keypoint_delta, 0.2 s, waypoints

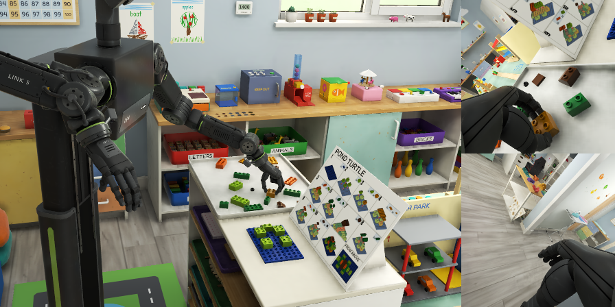R -197 488 889, -1 100 0, 81 1 -59, 81, tips 13 -10 103, 18 89 104, 3 90 105, -11 90 102, -24 88 86. L 198 883 1695, 0 100 0, -98 0 20, 26, tips 13 -21 104, 19 -60 105, 5 -60 104, -8 -34 54, -18 -33 49. Base. Camera 910, 2 40 92, 100 -5 0

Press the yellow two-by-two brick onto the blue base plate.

R500501501t500500500 L500485500515500497485500503t505461481i498522493m500520492r500500498l501500498 B500500500
